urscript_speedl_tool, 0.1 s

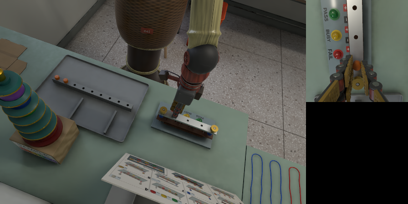R 167 627 358, 0 100 0, -32 0 -95, 15. Base. Camera 743, 11 84 53, 99 -13 0

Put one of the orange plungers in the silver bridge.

speedl(in_tool([0.002, 0.000, 0.027, 0.00, 0.00, 0.00]), a=5)
rq_move(254)
set_base([0.000, 0.000, 0.00])
